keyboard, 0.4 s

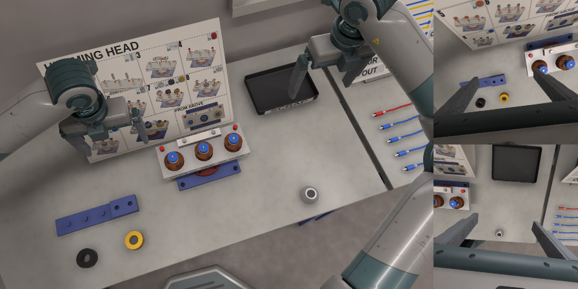R 250 652 417, 0 100 0, 97 0 24, 128. L -240 719 295, 0 100 0, 97 0 24, 128. Base. Camera 959, 0 93 38, 100 0 0

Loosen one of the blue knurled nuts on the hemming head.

L> d21 f12 w1 e6 x40
